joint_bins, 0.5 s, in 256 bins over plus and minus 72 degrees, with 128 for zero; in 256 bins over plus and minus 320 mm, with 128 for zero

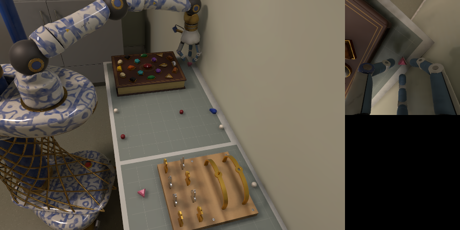R joints -49 68 -36 40 33 75 1, 587 397 47, 7 3 -100, 90 44 7, 39, tips 0 -27 147, 23 14 147, -24 14 147. Torso joints 521. Base. Camera 545 -653 711, -1 70 -72, 99 8 7

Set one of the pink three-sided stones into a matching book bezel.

129 130 129 125 128 129 129 70 128 128 128 128 128 128 128 128 128 128 128 128 128
